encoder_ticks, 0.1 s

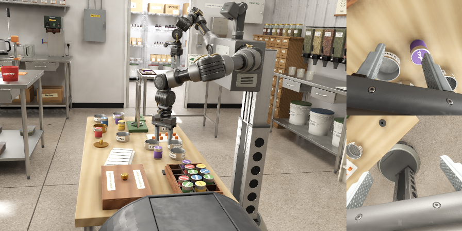R joints 164 55 -146 144 -68 30 -167, 319 -380 383, 0 0 -100, -48 -88 0, 110. L joints 87 45 -108 95 -70 -4 6, 516 352 112, 0 0 -100, 72 -69 0, 60. Torso joints 817. Base. Camera 783 1747 625, -21 -94 -26, -98 20 6
3917,2671,381,3682,1273,2388,153,110,3038,2556,823,3125,1246,2007,2115,60,817,0,0,2048

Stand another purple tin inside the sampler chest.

3914,2671,382,3684,1275,2385,155,110,3016,2489,812,3088,1272,2001,2146,60,818,0,0,2048
